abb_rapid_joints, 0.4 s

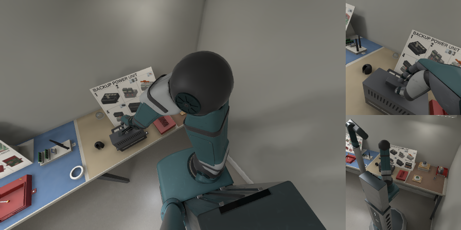R joints -44 11 140 -14 34, 364 339 963, -10 37 -92, 95 30 1, 12, tips 15 31 124, 22 58 125, 2 58 125. Torso joints 631. Base. Camera 8 154 1570, 53 -15 -84, -27 -96 0
MoveAbsJ [-44.1,11.5,139.6,-14.4,34.2], vmax, fine, tool0;
g_MoveTo 12.0;
Set_thumb [15.0,30.7,123.9];
Set_index [21.6,57.7,125.1];
Set_middle [1.6,57.7,125.0];
Set_torso [631.1];
Set_base [0.0,0.0,0.0];

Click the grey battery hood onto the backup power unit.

MoveAbsJ [-44.0,11.5,139.6,-14.2,34.1], vmax, fine, tool0;
g_MoveTo 33.9;
Set_thumb [14.9,21.9,123.8];
Set_index [21.3,69.9,125.1];
Set_middle [1.4,70.2,124.9];
